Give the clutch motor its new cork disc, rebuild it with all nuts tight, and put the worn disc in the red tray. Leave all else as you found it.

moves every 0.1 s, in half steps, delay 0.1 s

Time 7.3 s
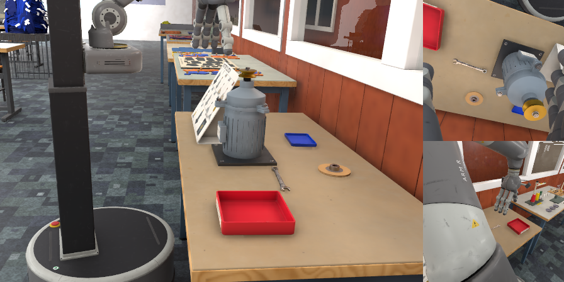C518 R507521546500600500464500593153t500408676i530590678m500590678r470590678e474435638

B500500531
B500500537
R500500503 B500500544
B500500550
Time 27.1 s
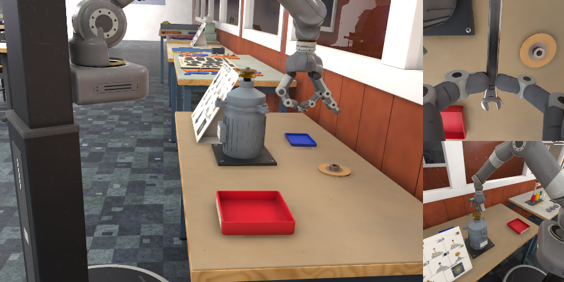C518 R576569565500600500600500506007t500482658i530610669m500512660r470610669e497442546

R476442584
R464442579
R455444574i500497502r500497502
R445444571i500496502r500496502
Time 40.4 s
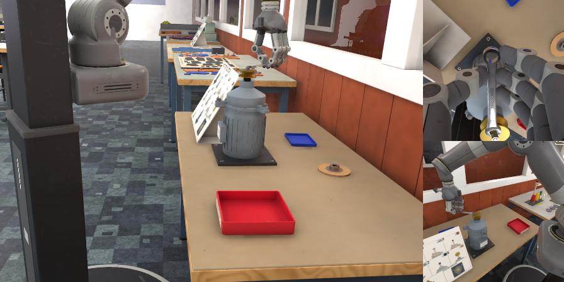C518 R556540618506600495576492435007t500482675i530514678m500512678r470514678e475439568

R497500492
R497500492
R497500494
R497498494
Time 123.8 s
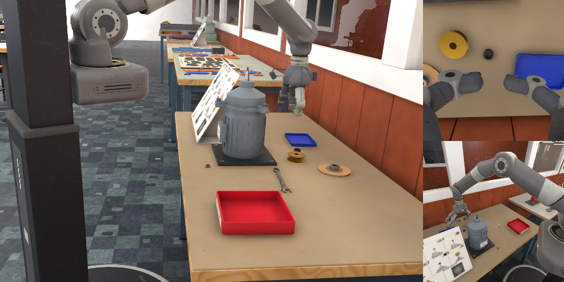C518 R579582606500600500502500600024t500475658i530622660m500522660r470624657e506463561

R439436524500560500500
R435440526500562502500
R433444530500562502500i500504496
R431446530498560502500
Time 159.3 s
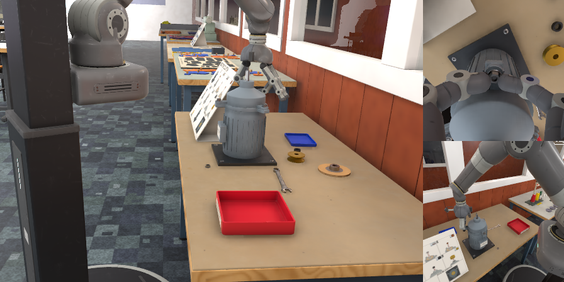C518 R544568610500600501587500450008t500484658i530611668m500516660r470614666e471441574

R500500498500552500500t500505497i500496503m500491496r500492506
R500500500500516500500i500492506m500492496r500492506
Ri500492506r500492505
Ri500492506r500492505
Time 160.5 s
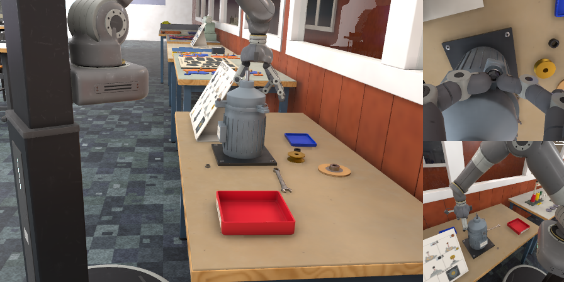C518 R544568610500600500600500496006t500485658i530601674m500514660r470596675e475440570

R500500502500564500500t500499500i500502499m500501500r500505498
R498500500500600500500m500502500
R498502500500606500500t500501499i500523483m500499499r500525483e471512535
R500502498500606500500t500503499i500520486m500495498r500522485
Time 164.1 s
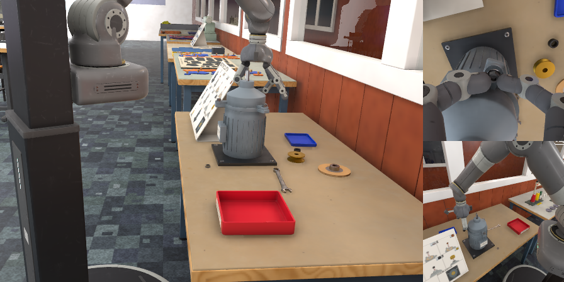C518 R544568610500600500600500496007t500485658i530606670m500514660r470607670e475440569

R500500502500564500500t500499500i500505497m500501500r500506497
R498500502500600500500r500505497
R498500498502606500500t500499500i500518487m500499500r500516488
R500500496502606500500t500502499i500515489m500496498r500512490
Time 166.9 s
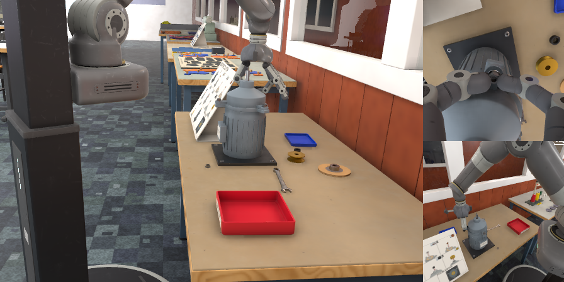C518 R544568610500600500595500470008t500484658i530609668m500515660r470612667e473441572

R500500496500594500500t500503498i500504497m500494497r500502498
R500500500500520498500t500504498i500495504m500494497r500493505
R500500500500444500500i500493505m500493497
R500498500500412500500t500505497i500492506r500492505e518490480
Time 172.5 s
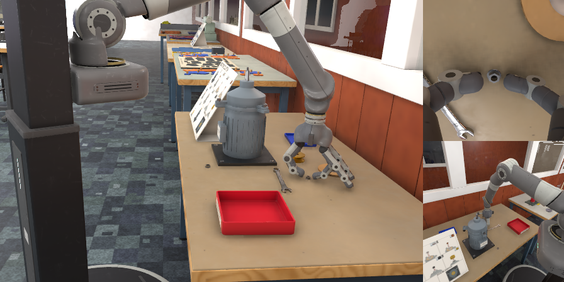C518 R583618542500600500594500466024t500476658i530624658m500522661r470623658e519475546

hold
Rr500502498
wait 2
R500476500500498500500
R498448502500494500500e481464508
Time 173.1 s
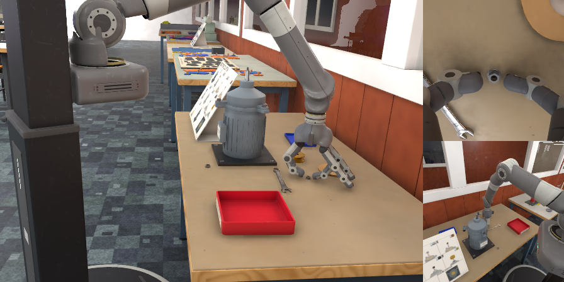C518 R583618542500600500594500466024t500475658i530624657m500522661r470623659e519475546

R494424503500482500500e471444505
R489412509500472500500e466432495
R483406514500466500500
R472406521498462502500
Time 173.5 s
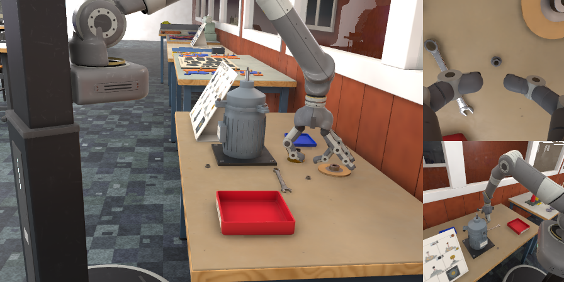C518 R582606543500600500597500475024t500475658i530624657m500522661r470623659e513463546

R463412531498458502500
R456418538500456502500
R448426543500456502500
R441434549500456502500
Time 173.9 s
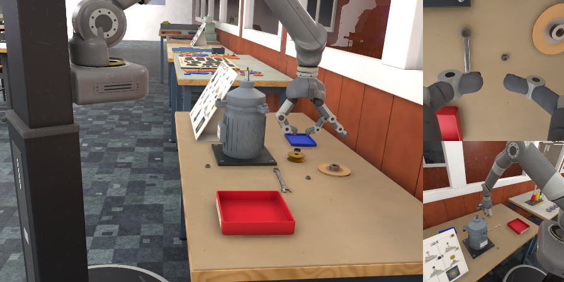C518 R574583549501600500600499509024t500475658i530625657m500522661r470623659e502447545

R439440554500458502500
R439442554498460502500
R437444554498462502500
R439448550500464502500
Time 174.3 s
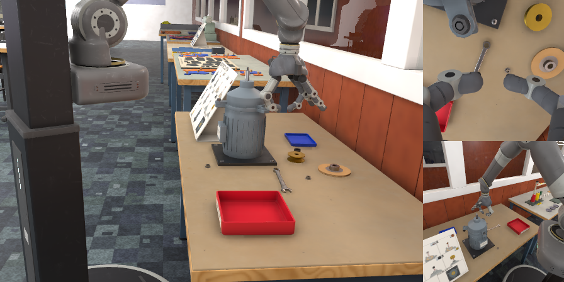C518 R561569561501600500591499541024t500475658i530625657m500522661r470623659e488434545

R452456542500472502500
R465468531500482502500
R480484518500490502500
hold
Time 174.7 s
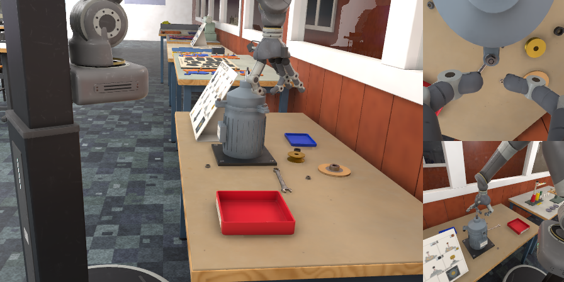C518 R550560569501600500581499559024t500475658i530625657m500522661r470623659e478427543

hold
hold
R498518502500502500500
R498536500
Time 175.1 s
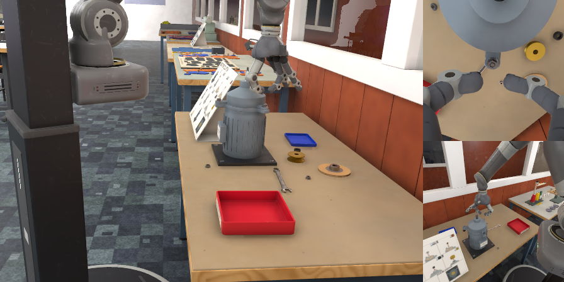C518 R549559571500600500579500561024t500475658i530625657m500522661r470623659e478427543

R500540500500502500500
R502532498
R500524498
R500518500
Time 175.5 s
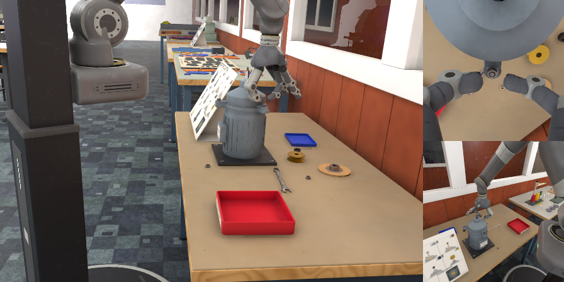C518 R549567571500600500580500560024t500475658i530625657m500522661r470623659e481430546

R500508500
hold
hold
R500500500t500504500m500495500r500502498
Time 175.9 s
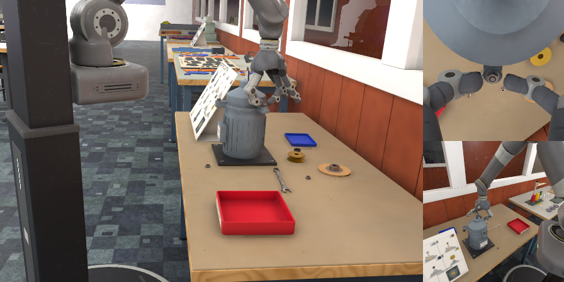C518 R549569571500600500580500560024t500475658i530625657m500522661r470623659e482431546

Rt500505500
Rt500505500m500494500
Rt500504500m500494500
Rt500503500m500494500
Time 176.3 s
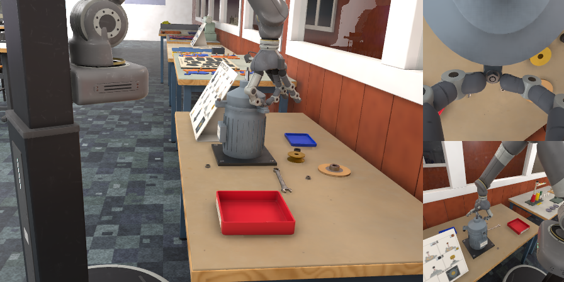C518 R549569571500600500580500560015t500479658i530625657m500517661r470622660e482431546

Rt500503500m500494500
Rt500504500m500494500
Rt500504499m500499499
Rt500505500m500500499
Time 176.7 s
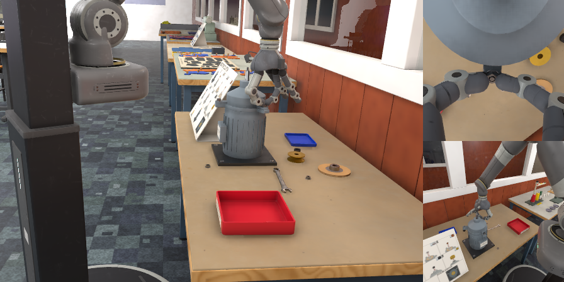C518 R549569571500600500580500560007t500482658i530625657m500512661r470622660e482431546

Rt500501499m500496498
Rt500502498i500496503m500492496r500500499
Rt500501498i500493506r500498502
Rt500502498i500493506r500497503
Rt500503498i500493506r500497502
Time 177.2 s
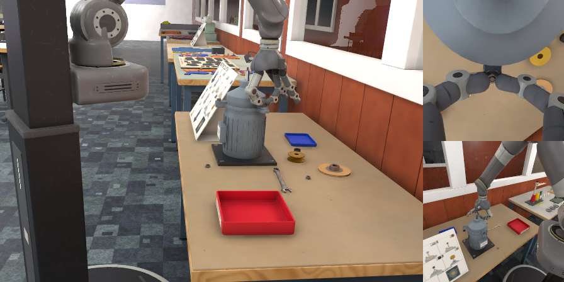C518 R549569571500600500580500560006t500483658i530621660m500512660r470619662e482431546

Ri500492506m500492497r500496503
Rt500504497i500492506m500491496r500495504
Rt500505497i500492505r500492505
R498500500500496500500i500492505m500490495r500493505
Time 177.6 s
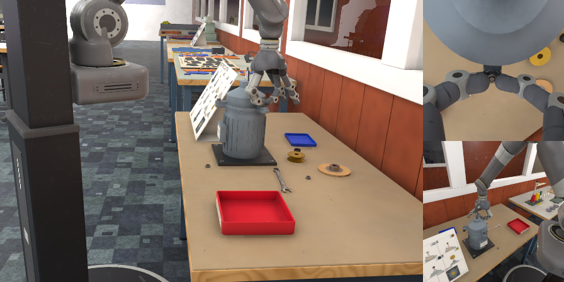C518 R549569571500600500580500560006t500483658i530613667m500512661r470615665e482431546

R498500500500466500500i500493504
R498500500500436500500i500492505r500493504
R498500500500422500500i500493504r500495503
R498500498500432500500t500504498i500496502m500492497r500498501
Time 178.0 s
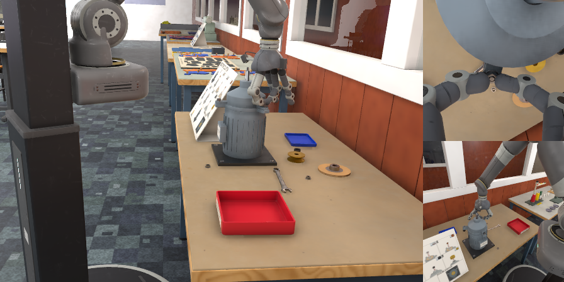C518 R549569571500600500563500578006t500483658i530604672m500512661r470608670e483430544

R500502498500496500500t500501499i500502499m500497499r500503498
R496502500500562502500t500499500i500501499m500501500r500504498
R496502502500596500500t500498500m500502500
R498502500500606500500t500502499i500521485m500497498r500517487
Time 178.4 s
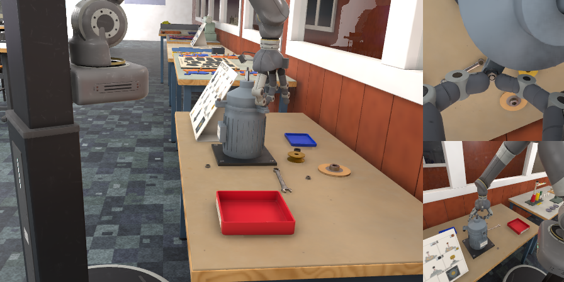C518 R549569571500600500559500581006t500483658i530603672m500512661r470607670e484430543

R500502498500608500500t500504498i500518488m500493497r500513490
R500500498500592500500i500509494r500509493
R500500498500516500500t500504498r500499500
R498502498500434500500t500504498i500495504m500492496r500496504
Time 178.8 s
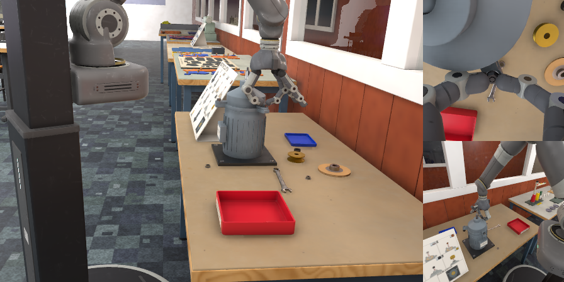C518 R549569571500600500599500515007t500483658i530621661m500513660r470621661e481431550

R498502500500398500500t500505498i500498502m500491496r500493505
R498502500500392500500i500498501r500492506
R500502498500392500500t500506497i500498502m500490495r500492505
R500502498500406500500t500504498m500492496r500495503
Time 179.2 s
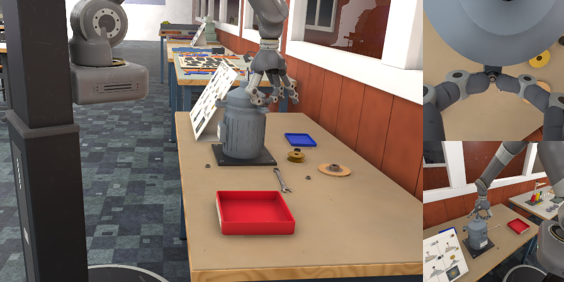C518 R549569571500600500571500570006t500483658i530613667m500513660r470614666e483430544

R500502498500480500500t500501499i500501500m500497499r500502499
R502502498500560500500t500499500i500502499m500501500r500506496e490502525
R502502498500596500500t500498500m500502500
R500500498500606500500t500501500i500511490m500498499r500512490
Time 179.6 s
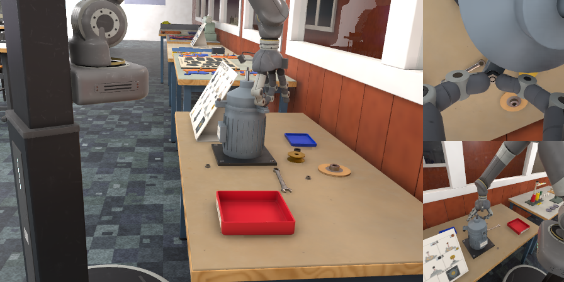C518 R548569571500600500552500585006t500483658i530613667m500513660r470611668e484430544

R500500498500608500500t500504499i500510492m500494498r500508494
R500500500500592500500i500505496m500493497r500501499
R500500502500516500500t500504498i500495504r500493506
R500500502500434500500m500493497
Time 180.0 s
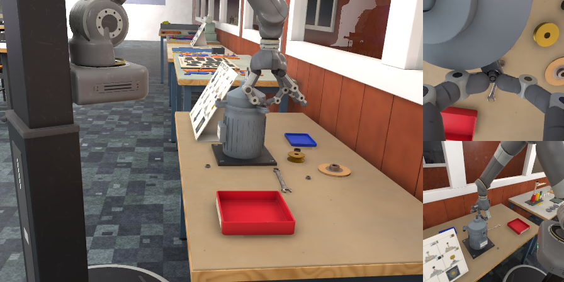C518 R549569570500600500599500515007t500483658i530622659m500513660r470621660e480431550

R500500502500398500500t500505497i500493505m500492496r500492506
R498500502500392500500i500492505m500491496r500495504
R498500500500394500500t500506497i500492505m500490495r500496503
R500500500500410500500t500504497i500495503m500493496r500497502
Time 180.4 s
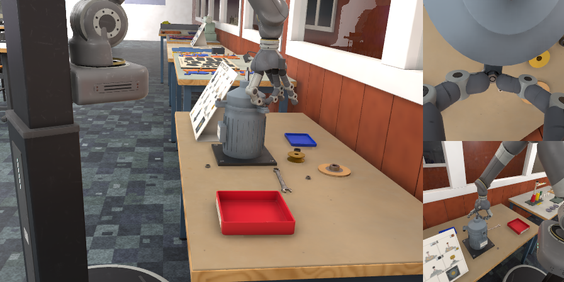C518 R549569571500600500570500571007t500483658i530613666m500513660r470612667e483430545

R500500500500484500500t500501499i500502499m500497499r500499500
R500500500500564500500t500499500m500501500r500502499
R500500500500598500500t500498500i500505497
R500500498500606500500t500501499i500513490m500499499r500515488
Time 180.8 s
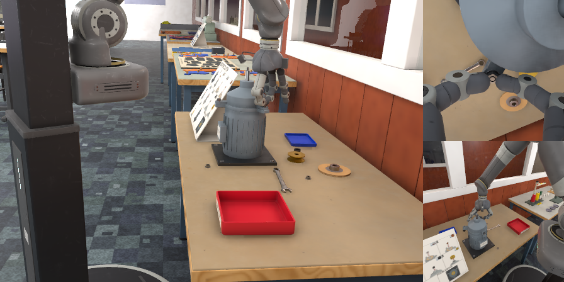C518 R549569571500600500559500580006t500483658i530611667m500513660r470610669e483430543

R500500498500608500500t500504498i500509493m500495497r500510492
R500502500500592500500i500501499m500494497r500504496
R500502500500516500500m500493497r500496503
R500500500500434500500t500504498i500492506m500492497r500492506
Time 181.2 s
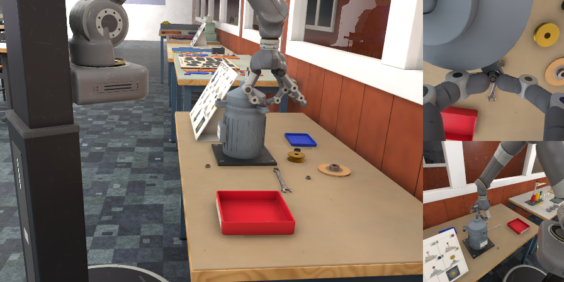C518 R549569571500600500599500515007t500483658i530620661m500514660r470621660e481431550

R500500500500398500500t500505498i500492506r500492506
R500500500500392500500i500492505m500491496r500492505
R500500500500394500500t500506497i500492505m500490495r500492505
R500502500500410500500t500505498i500495503m500493497r500495503
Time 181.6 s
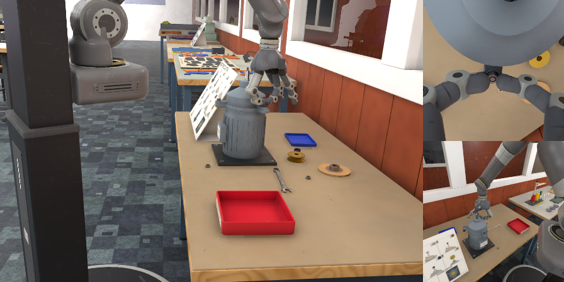C518 R549569571500600500570500571007t500483658i530611667m500513660r470612667e483430544

R500502498500484500500t500502499i500502499m500498499r500502499
R502502498500564500500t500499500m500501500r500505497
R500502500500600500500t500498500i500504498m500502500e485504535
R500500500500606500500t500501500i500515489m500499500r500515489
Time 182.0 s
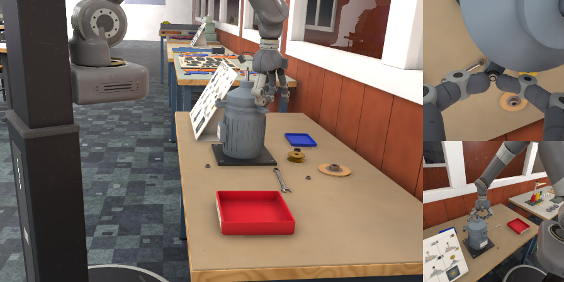C518 R549569570500600500559500581006t500484658i530610668m500513660r470610668e484430543

R500500500500608500500t500504499i500511492m500495498r500510492
R500500498500594500500t500504498i500504497m500494497r500502498
R500500500500516500500t500504498m500493497r500497503
R500500502500434500500t500504498i500495504r500498502
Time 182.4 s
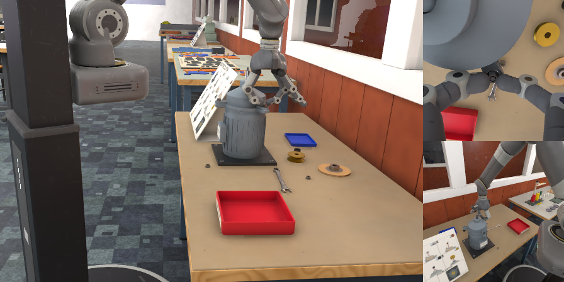C518 R549569570500600500599500515007t500484658i530621660m500514660r470618662e480431550

R500500502502398500500t500505497i500494504m500492496r500499500
R500500502502392500500i500494505m500491496r500498502
R498500502500394500500t500506497i500493505r500496503
R498500502500410500500t500504498m500493497r500495503
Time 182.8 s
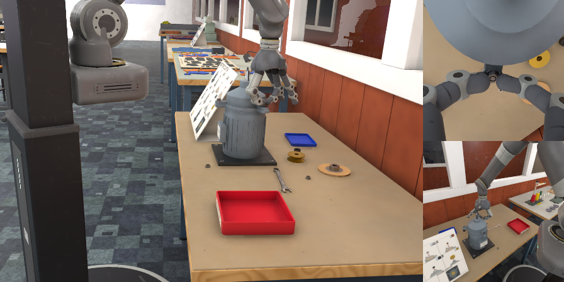C518 R549569570500600500577500564007t500484658i530615665m500514660r470614666e483431544

R500500502500484500500t500502499i500499500m500498499r500499501
R500502500500564500500t500499500i500502498m500501500r500502498
R500502500500598500500i500504497m500502500
R500500500500606500500t500501499i500514489m500499499r500512490
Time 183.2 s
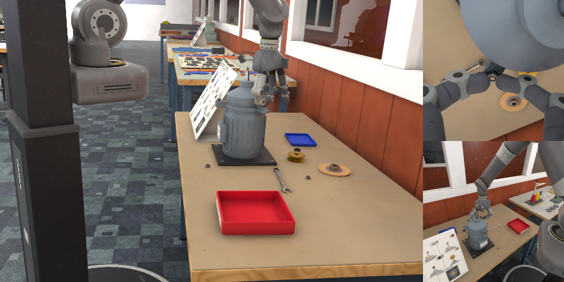C518 R549569571500600500559500581006t500484658i530611668m500513660r470613667e484430543

R500500498500608500500t500504498i500509493m500495498r500512490
R500500498500592500500i500502499m500494497r500509493
R500500500500516500500i500493505m500493497r500501499
R500500500500434500500t500504498i500492506m500492497r500498502
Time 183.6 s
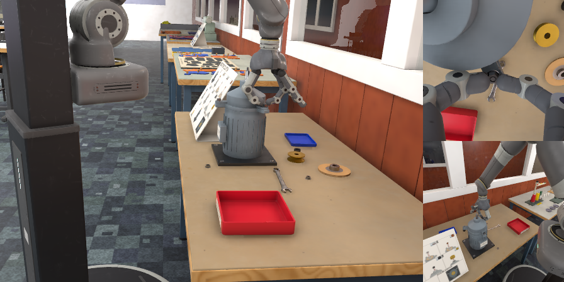C518 R549569571500600500597500523007t500483658i530621660m500514660r470618663e481431549

R500500500500398500500i500493505m500492496r500496503
R500500500500394500500t500505497i500492505m500491496r500496503e512498475
R500502500500396500500t500506497i500492505r500495503
R500502500500410500500t500505498i500495503m500493497
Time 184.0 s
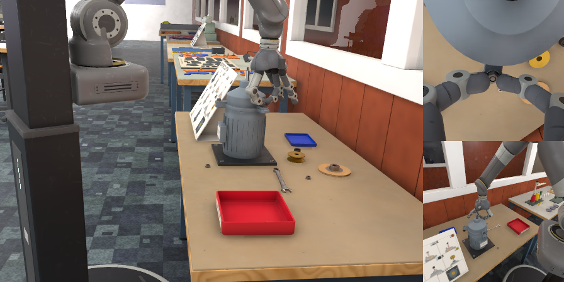C518 R549569571500600500577500564007t500484658i530613666m500514660r470615666e483430544

R502500500500484500500t500502499i500502499m500498499r500501500
R502502500500564500500t500499500i500504497m500501500r500504498
R500502500500598500500i500504497m500502500
R500500500500604500500t500501500i500515489m500499500r500511490
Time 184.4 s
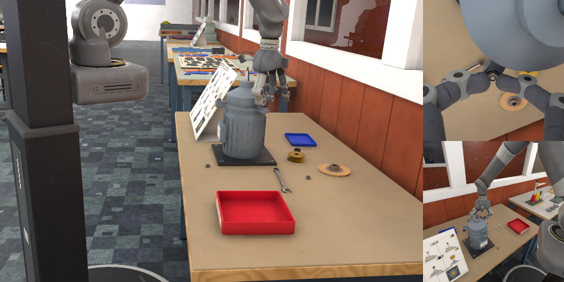C518 R549569570500600500552500586006t500484658i530609669m500513660r470612667e483430543

R500500500500602500500t500504498i500511492m500495498r500508493
R500500500500590500500i500503498m500494497r500506495
R500500500500554500500i500495504m500493497r500501499
Rt500505498i500492506r500498501
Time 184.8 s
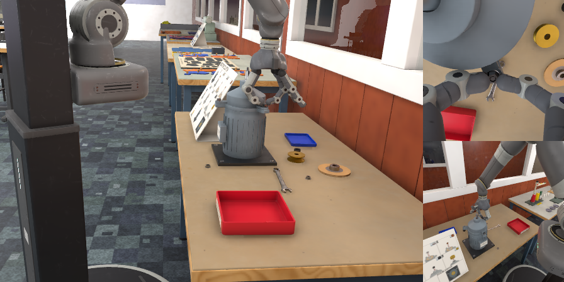C518 R549569570500600500599500517007t500483658i530620661m500514660r470618663e481431550

Rt500505497i500492506m500492496r500497502
Ri500492505r500498502
R500500500500494500500t500506497i500492505m500491496r500499501
R500500500500460500500i500492505r500499500
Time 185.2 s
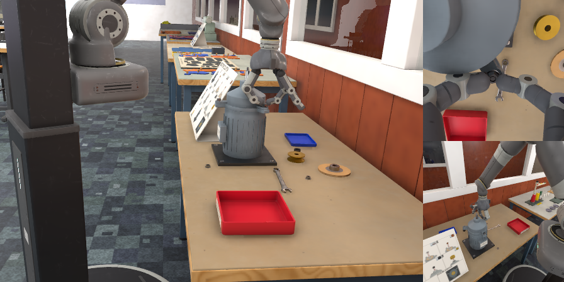C518 R549569570500600500600500510007t500484658i530611668m500513660r470610669e480431550

R500500500500424500500i500492505r500498501
R500502500500404500500i500492505r500498501
R500502500500396500500i500494503r500494503
R500502500500396500500
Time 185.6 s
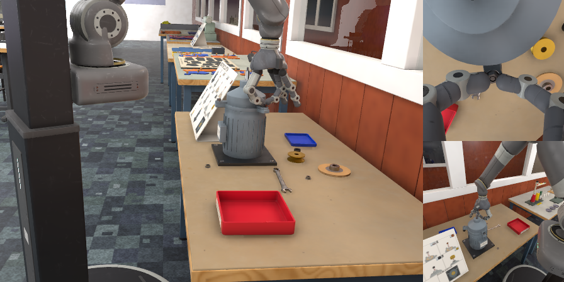C518 R549569571500600500588500547007t500484658i530603673m500513660r470609669e482431546

R500502500500412500500t500504498m500494497r500496502
R500502500500484500500t500501499i500502499m500498499r500503499
R496502500500562502500t500499500m500502500r500505497
R494502503500598500500t500498500m500502500
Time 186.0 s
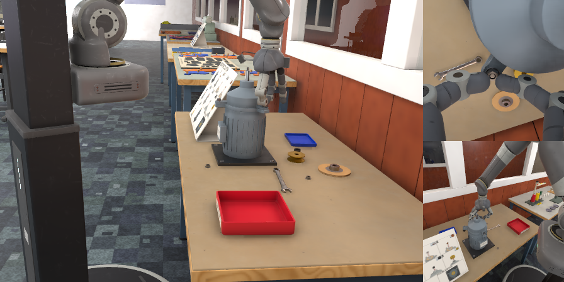C518 R549568570500600500541500591006t500484658i530603672m500512660r470604672e484430541

R498502502500606500500t500501499i500524483m500498499r500517486
R500500500500606500500t500504498i500521485m500495498r500515489e482504538
R502500498500594500500i500512492m500494498r500506496
R500500498500516500500t500504498i500497502r500494504
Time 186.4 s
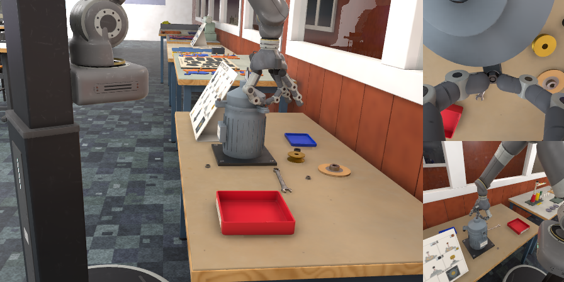C518 R549569571500600500595500532007t500483658i530616664m500514660r470619662e481431549

R500500498500434500500t500504498m500494497r500492506
R500500498500400500500i500492506m500493497r500492506
R500500500500392500500t500505497i500492505m500492496r500492505
R500500500500392500500i500492505r500492505
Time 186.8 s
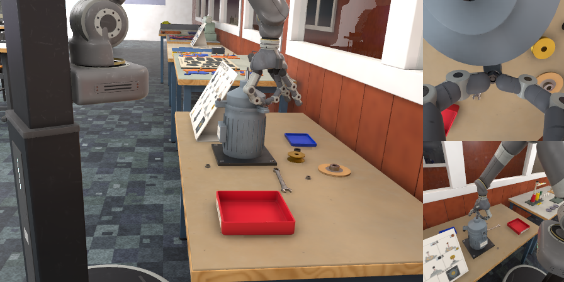C518 R549569571500600500583500555006t500484658i530613666m500513660r470613666e482431546

R500500500500410500500t500504498i500495503m500494497r500495503
R500500500500484500500t500501499i500502499m500498499r500502499
R502500500500564500500t500499500i500504498m500501500r500506497
R500500500500598500500i500504497
